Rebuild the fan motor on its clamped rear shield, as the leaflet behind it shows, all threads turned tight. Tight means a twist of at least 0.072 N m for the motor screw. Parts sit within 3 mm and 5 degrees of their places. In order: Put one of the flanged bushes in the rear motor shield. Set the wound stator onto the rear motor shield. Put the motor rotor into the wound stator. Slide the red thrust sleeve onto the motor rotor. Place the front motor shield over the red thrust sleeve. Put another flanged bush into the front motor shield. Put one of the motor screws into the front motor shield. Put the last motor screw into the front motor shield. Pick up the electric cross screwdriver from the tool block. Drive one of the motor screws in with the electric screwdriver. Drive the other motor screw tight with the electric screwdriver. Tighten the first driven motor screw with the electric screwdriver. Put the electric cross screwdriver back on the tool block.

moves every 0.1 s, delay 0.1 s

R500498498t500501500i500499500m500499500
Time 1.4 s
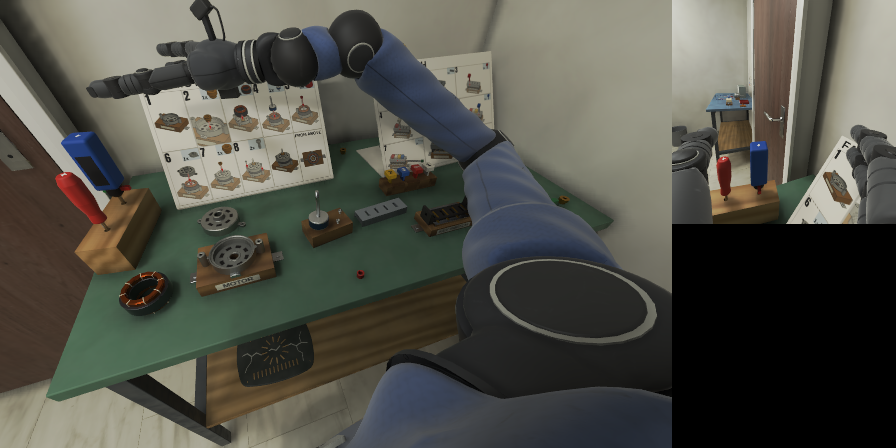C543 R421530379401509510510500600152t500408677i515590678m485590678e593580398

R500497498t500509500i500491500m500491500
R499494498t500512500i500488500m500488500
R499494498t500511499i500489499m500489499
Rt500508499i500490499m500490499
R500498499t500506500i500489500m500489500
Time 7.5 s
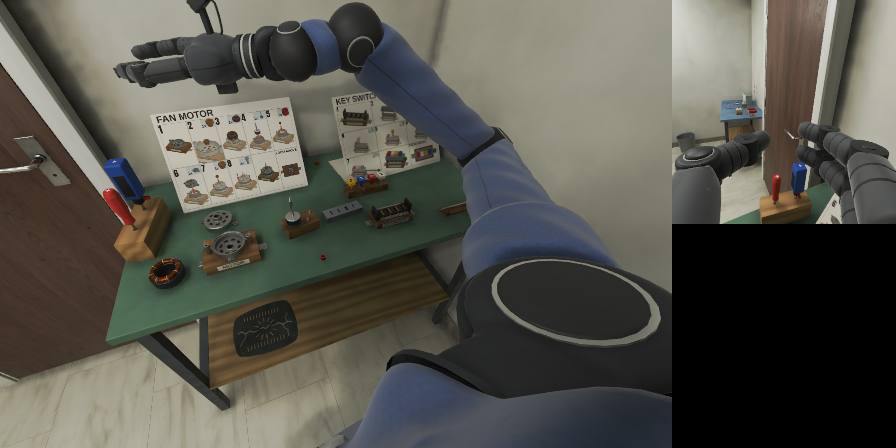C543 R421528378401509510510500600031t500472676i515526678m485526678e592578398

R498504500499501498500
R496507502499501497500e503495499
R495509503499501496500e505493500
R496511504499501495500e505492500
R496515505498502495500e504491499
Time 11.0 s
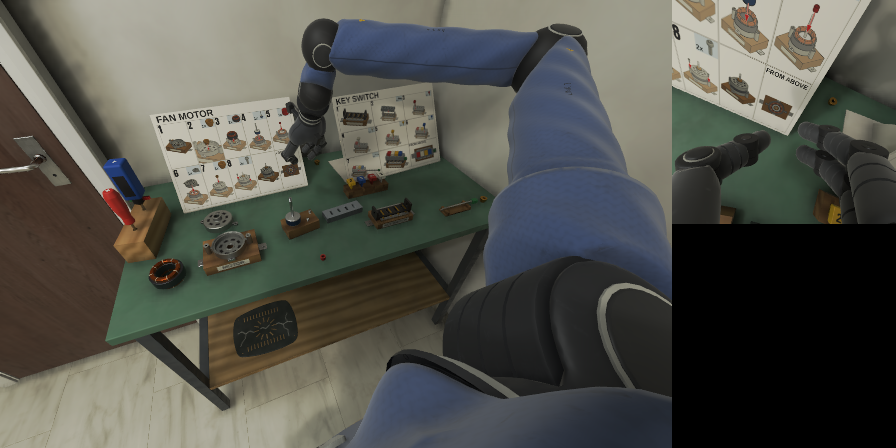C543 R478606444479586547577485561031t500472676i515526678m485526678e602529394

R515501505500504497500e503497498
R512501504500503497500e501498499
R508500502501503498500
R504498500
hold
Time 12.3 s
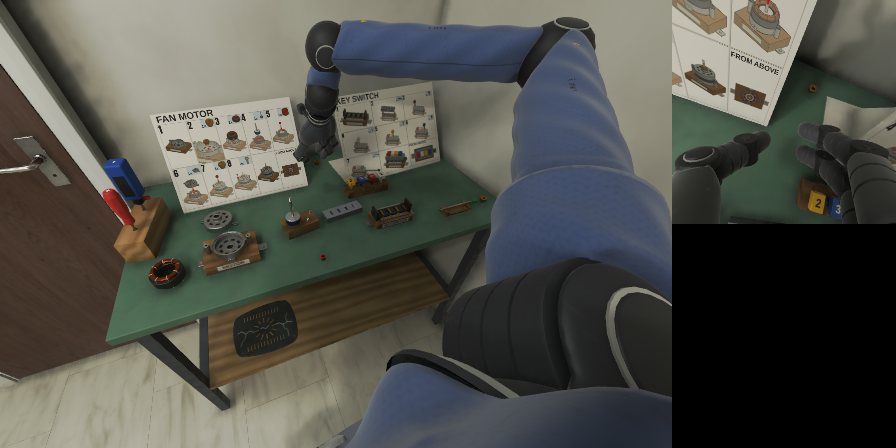C543 R486608447486586548581481556031t500472676i515526678m485526678e602528393

hold
R499499499500499499500
R499502504500497498500e497496500
R499507510501495496500e496492500
R498512517502492493500e490494503
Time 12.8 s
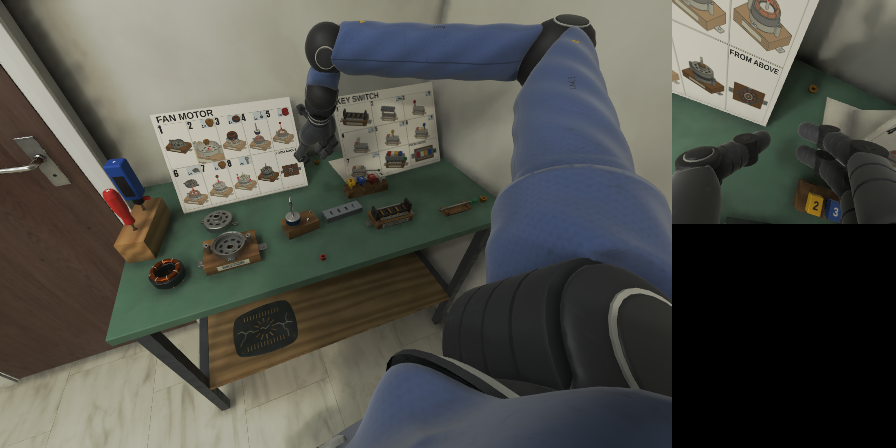C543 R485609448487587548579479558031t500472676i515526678m485526678e602527393

R498516522503490491500
R498517523503490490500
R500516522504491490500
R500513519504493491500
R501511517504494492500
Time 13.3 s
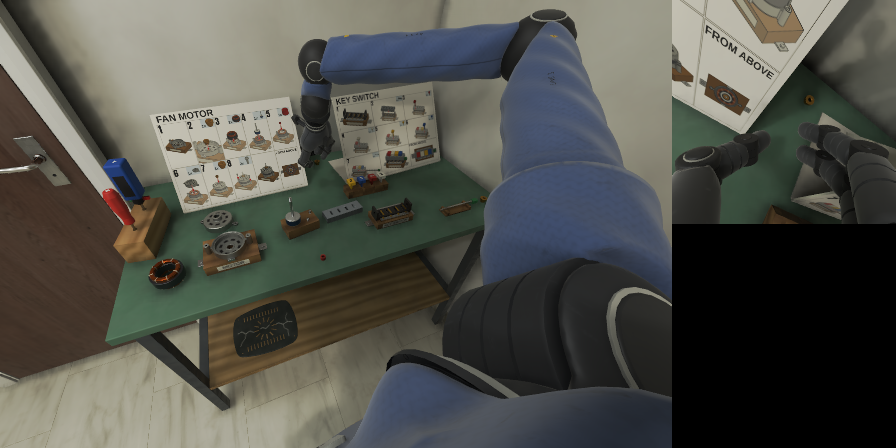C543 R485619461495586551562463569031t500472676i515526678m485526678e593525397

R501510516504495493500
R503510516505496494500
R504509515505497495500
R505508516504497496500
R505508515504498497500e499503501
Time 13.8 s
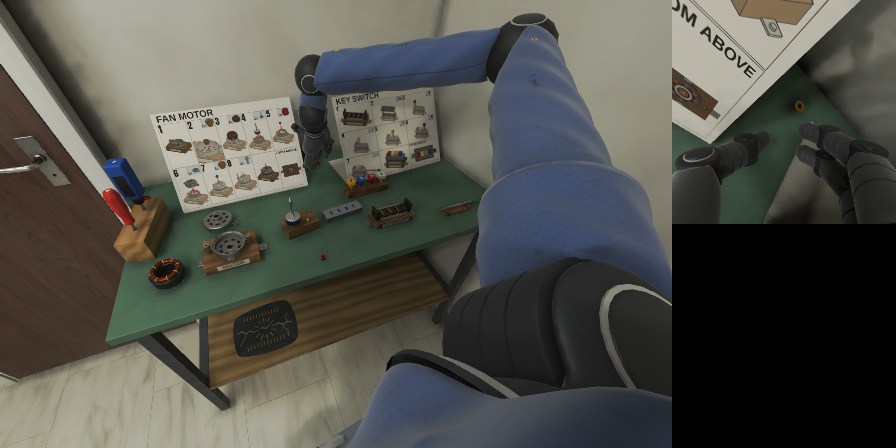C543 R487624471500583556552452571031t500472676i515526678m485526678e589527399

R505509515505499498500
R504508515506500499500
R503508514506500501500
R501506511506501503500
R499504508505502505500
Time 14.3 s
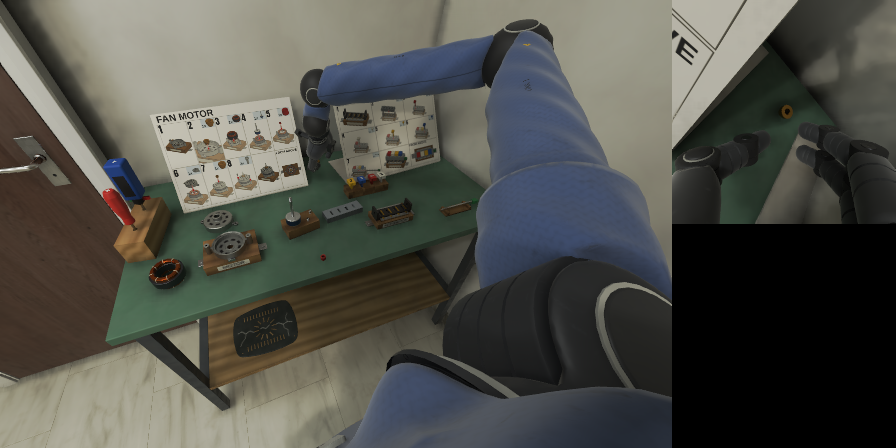C543 R489630479500577563552445566031t500472676i515526678m485526678e589530399

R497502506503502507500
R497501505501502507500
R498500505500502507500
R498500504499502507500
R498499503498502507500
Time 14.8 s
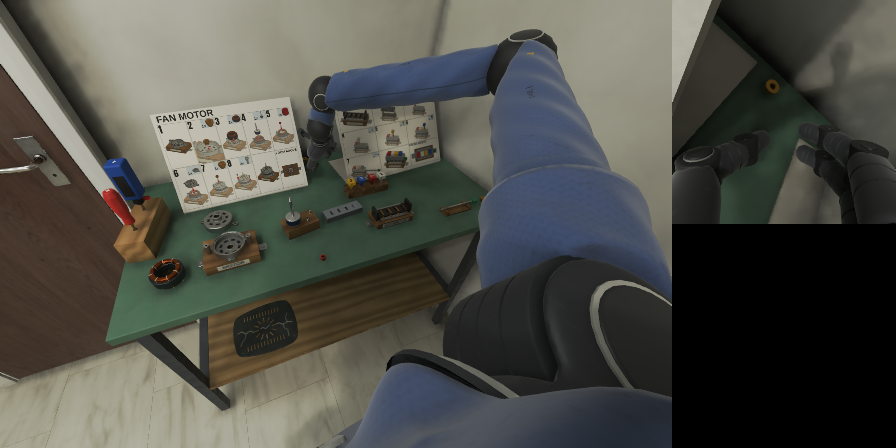C543 R488631483494576565561451563031t500472676i515526678m485526678e593533398

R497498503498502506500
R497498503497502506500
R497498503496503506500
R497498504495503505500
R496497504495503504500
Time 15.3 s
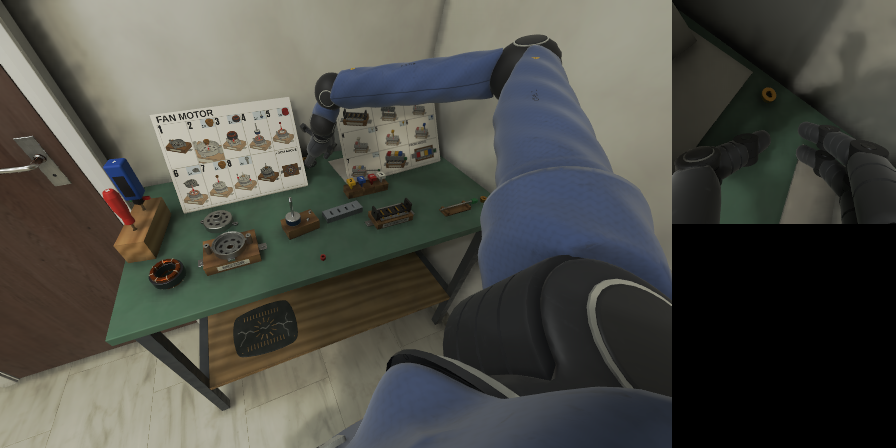C543 R487631485489579561568461562031t500472676i515526678m485526678e595534398

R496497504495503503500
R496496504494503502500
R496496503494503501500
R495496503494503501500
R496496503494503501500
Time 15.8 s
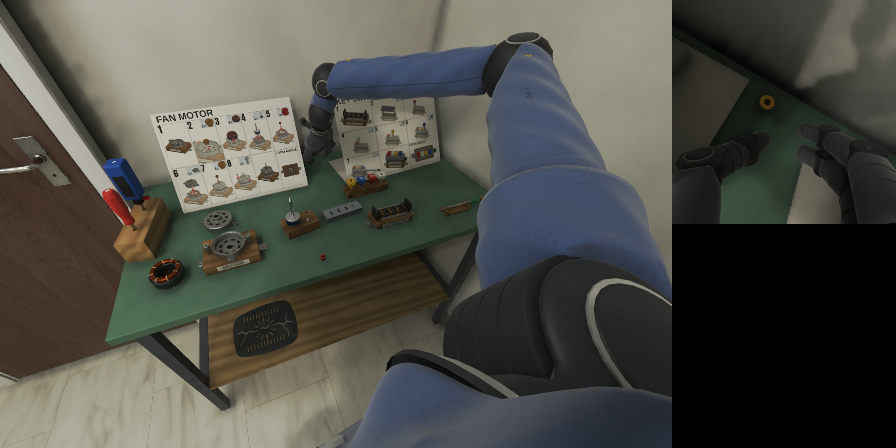C543 R484631488489585552573472562031t500472676i515526678m485526678e590533399

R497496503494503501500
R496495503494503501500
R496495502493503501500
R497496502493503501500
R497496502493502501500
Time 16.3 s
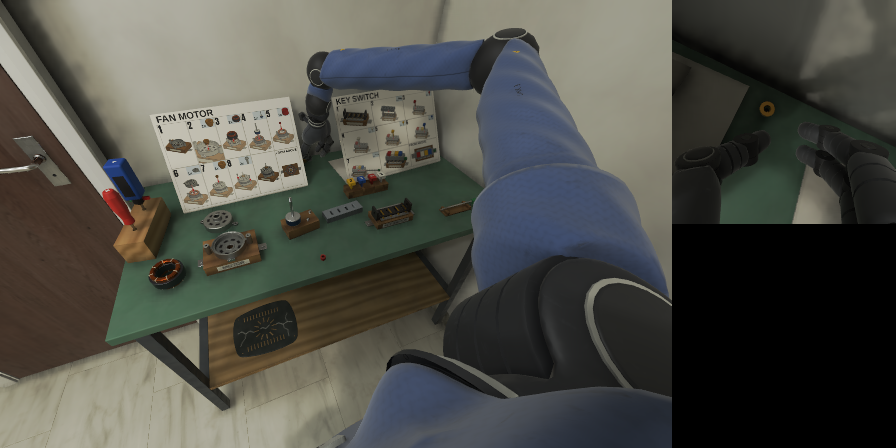C543 R483630490490590542577481561031t500472676i515526678m485526678e584532401

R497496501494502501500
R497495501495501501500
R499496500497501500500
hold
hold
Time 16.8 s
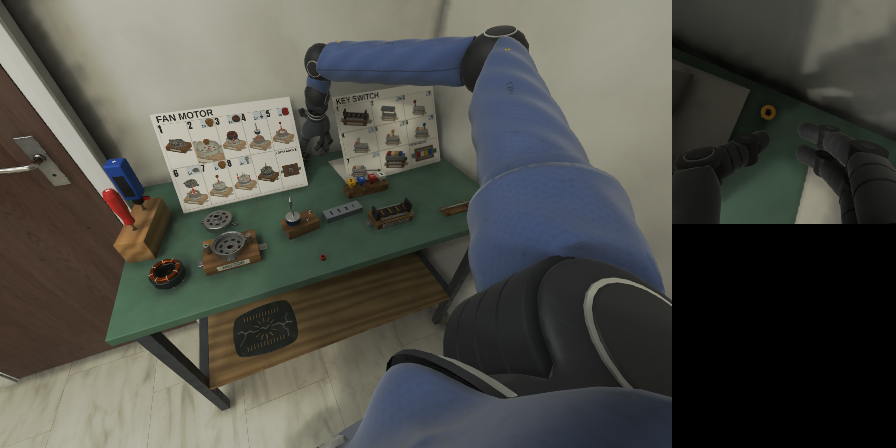C543 R482629490490593535579486560031t500472676i515526678m485526678e580531402

hold
R498498499502498501500
R497499500503496502500
R498499501503495503500
R497498501503494503500
R497499501503494503500
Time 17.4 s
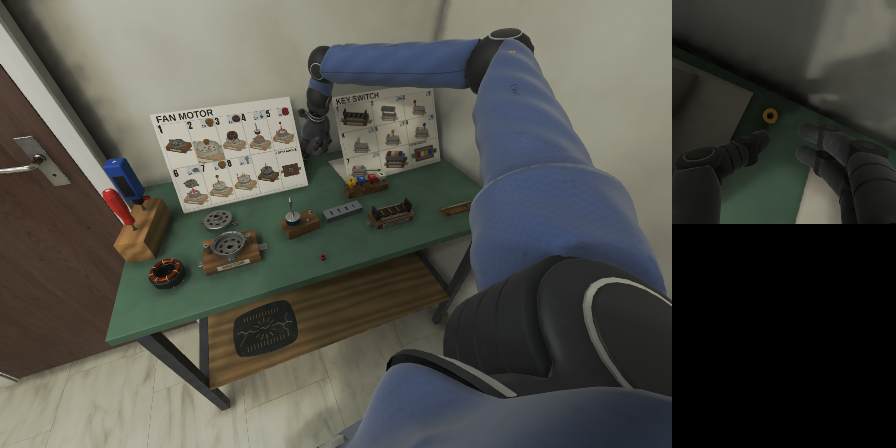C543 R481629491484591538575486565031t500472676i515526678m485526678e584533401

R496499501504494503500
R495499502504494504500e509504498
R495499502503495504500
R494499502503495504500
R495500502503494503500
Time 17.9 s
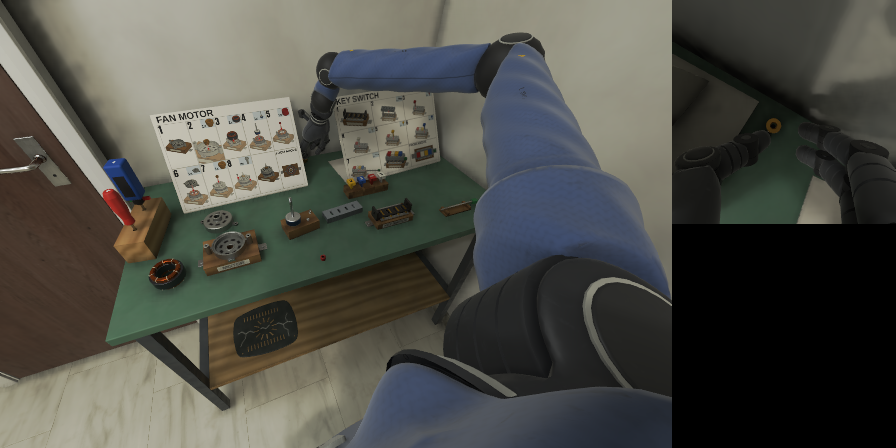C543 R478630493475588541569486571031t500472676i515526678m485526678e589534400

R494501502503494503500
R493501501504495504500
R492501501504495504500
R491501501504495503500
R490505500504495503500
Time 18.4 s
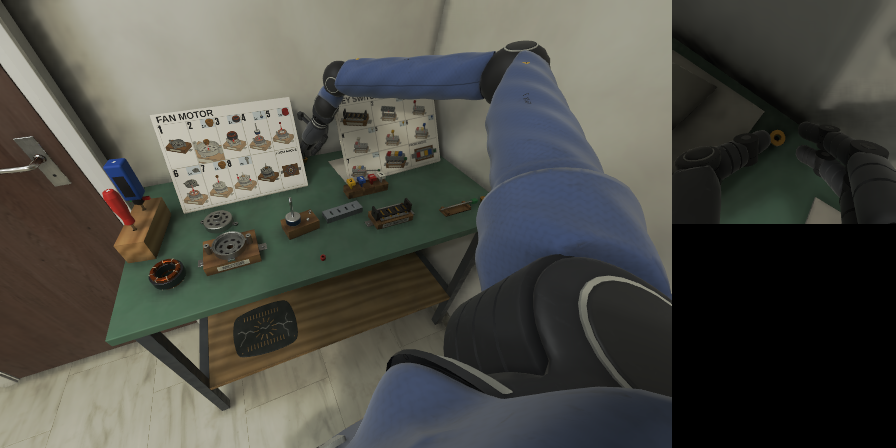C543 R473631495466583544562485577031t500472676i515526678m485526678e592537399

R491508500503496502500e498503501
R495509499502498501500e497501501
R497506499e497501501
R500504498e498503501
Re498502501
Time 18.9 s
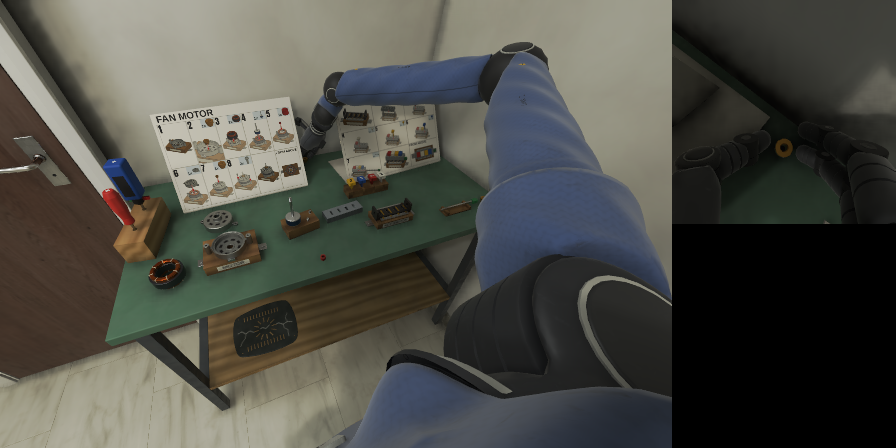C543 R471636495463582545560484579031t500472676i515526678m485526678e591538399

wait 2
Rt500504500i500496500m500496500
hold
Rt500504500
Rt500504500i500496500m500496500
Rt500504500
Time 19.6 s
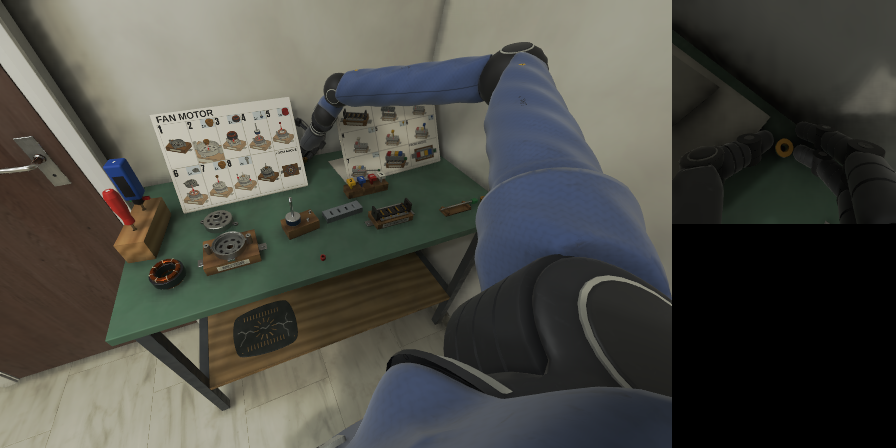C543 R471636495463581545560484579023t500477676i515522678m485522678e591538399

Rt500504500i500496500m500496500
Rt500504500i500496500m500496500
Rt500499500i500496500m500501500
R500498499t500499500i500496500
Ri500496501
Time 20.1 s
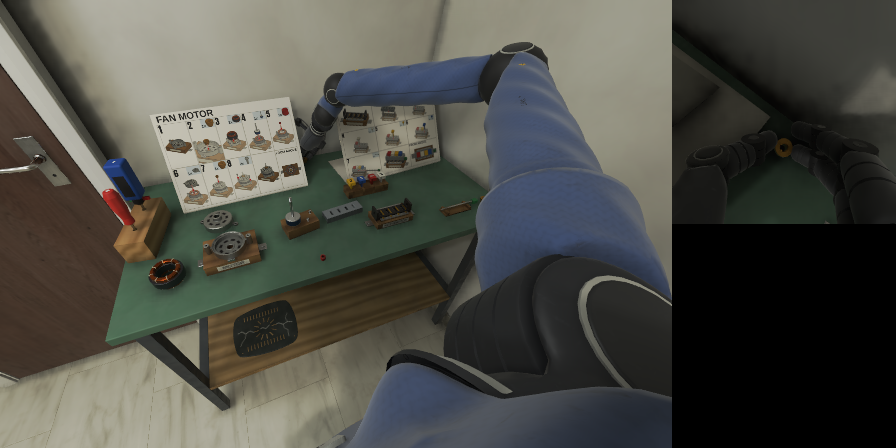C543 R471636495463581545560484579016t500480677i515516678m485520678e591538399

Ri500496500
Ri500495500
Ri500495500
Ri500495500
Rt500502500i500499500m500499500
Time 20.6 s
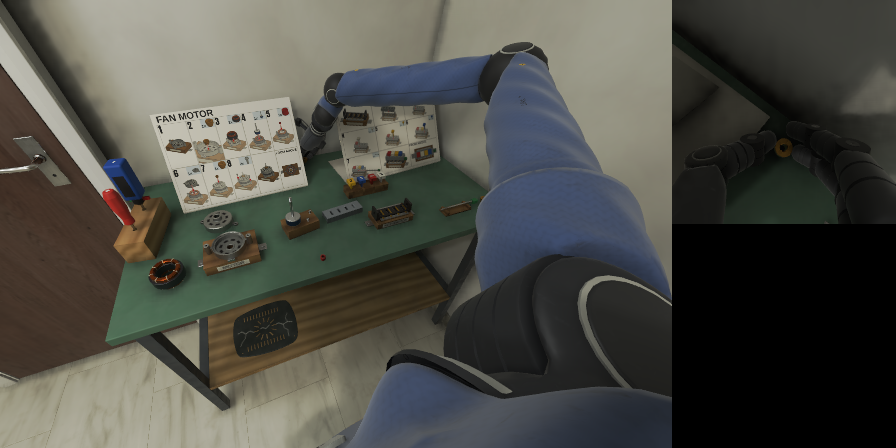C543 R471636495463581545560484579013t500479677i515510678m485521678e591538399

Rt500505498i500498498m500497499
R502495498501501500500t500505500i500498500m500496500
R505490496502502499500t500501500i500499500m500499500
R509488495503504498500t500502499i500498500m500497499
R512490495504505497500t500503498i500498499m500496498
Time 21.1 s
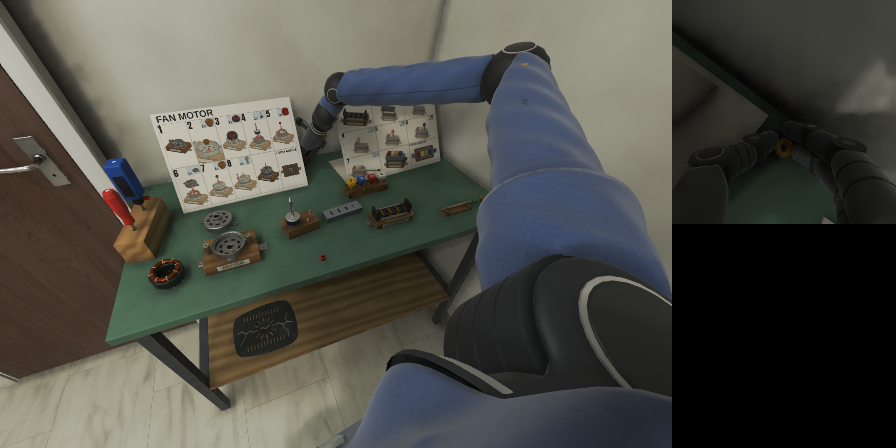C543 R472634494465581547561482577010t500481677i515507678m485521678e593537398

R514494494505505496500t500505499i500497499m500495499
R514496493505506496500t500504499
R514497492505506495500m500495499
R513497491505504495500i500499500m500494498
R513497489504502494500i500499500
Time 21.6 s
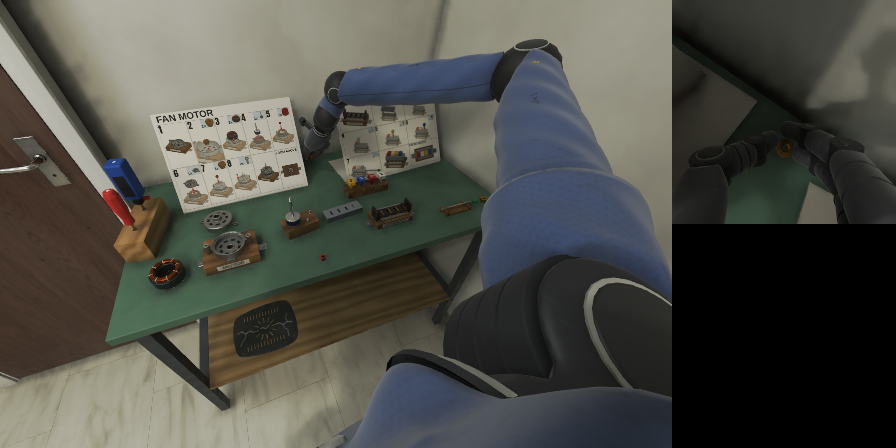C543 R480632492476579557566471569007t500483676i515504677m485521678e597536397

R513497486503501493500
R511497485502499492500
R508497484502497492500e498494500
R506497483501496493500
R504496481500495494500
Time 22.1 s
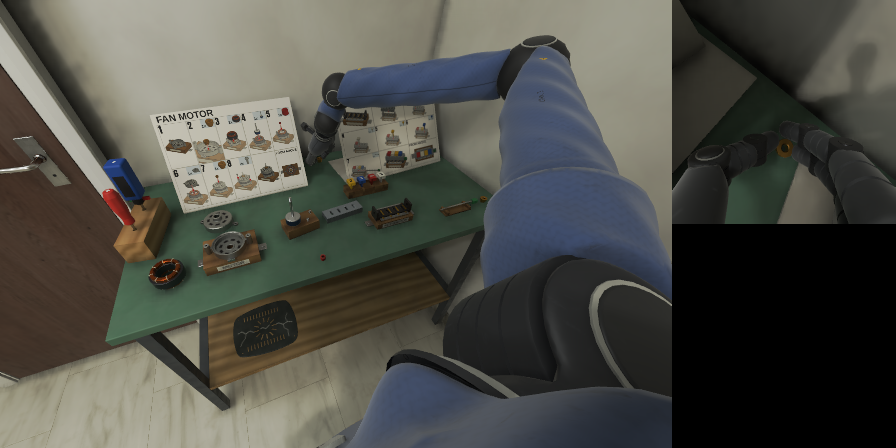C543 R486631485484578561561459568007t500483676i515504677m485520678e598533396

R504496479499495494500
R503495478499495494500
R500494477498495495500
R499494477498495496500
R497494476498495497500
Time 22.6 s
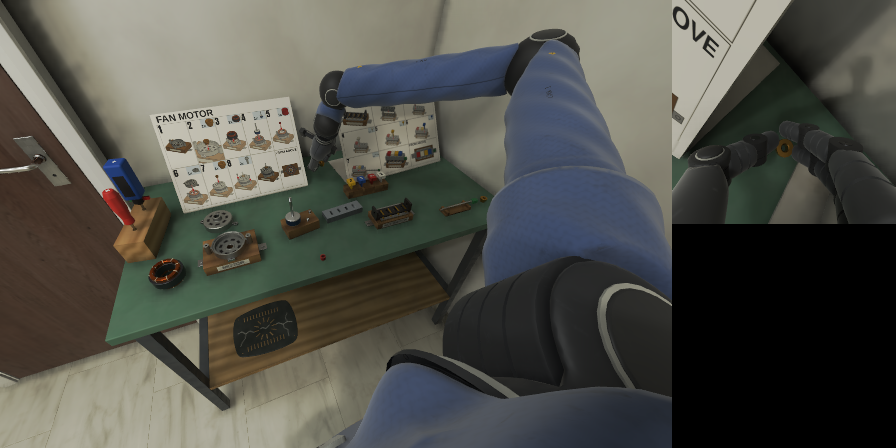C543 R487629474486581558550456574007t500483676i515504677m485520678e600531395

R496494477497496498500
R494493477497497499500
R493493478497497500500
R492494475497497501500e503496498
R490493471497497501500
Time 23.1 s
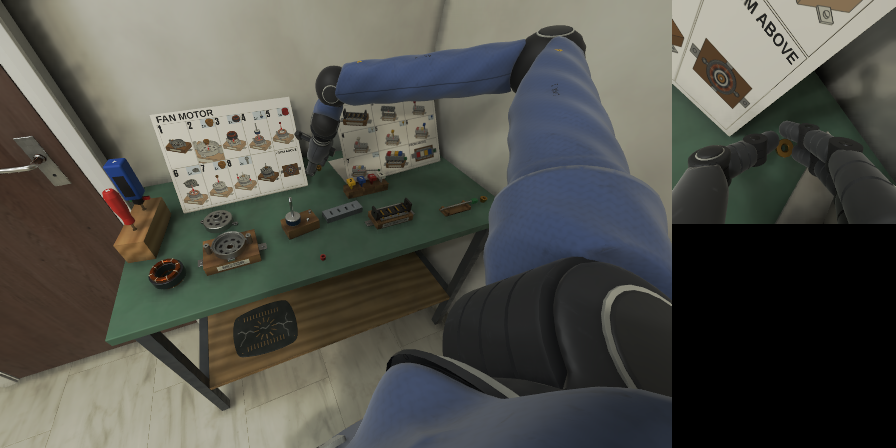C543 R484627462483583553544458580006t500483676i515504677m485520678e601530394

R485491464497497501500
R480490457496496502500
R476491453496496504500
R475491452496496504500e495494501
R474492452496496504500
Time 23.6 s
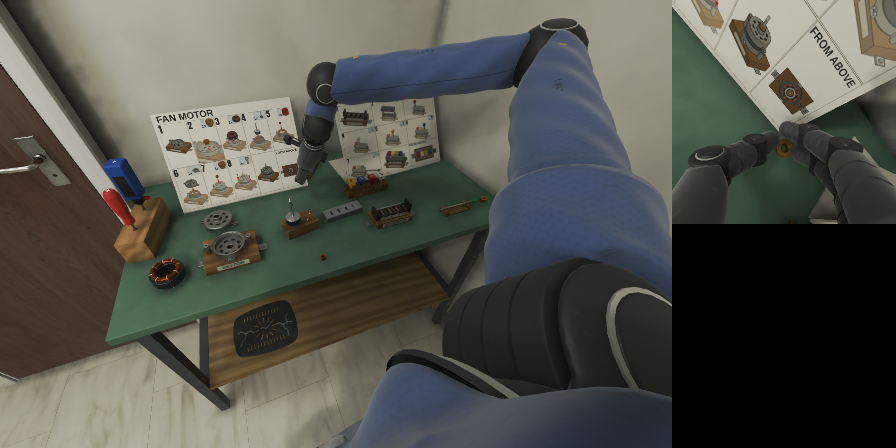C543 R474623441476585547540465584006t500483676i515504677m485520678e599527395

R472492452496496504500
R471492451496496504500
R472493452496496505500e485495504
R472494452497496505500e485493504
R472494452497496505500
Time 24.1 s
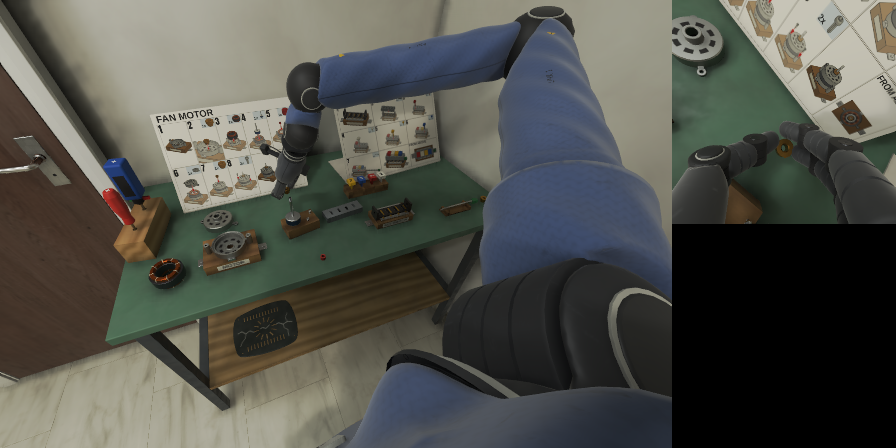C543 R459620416466585540537473589006t500483676i515504677m485520678e590522397

R471494451497496505500
R472495452497496504500
R472496452497496504500e475494506
R472496452498496505500e474493505
R472497454498496505500e472495505
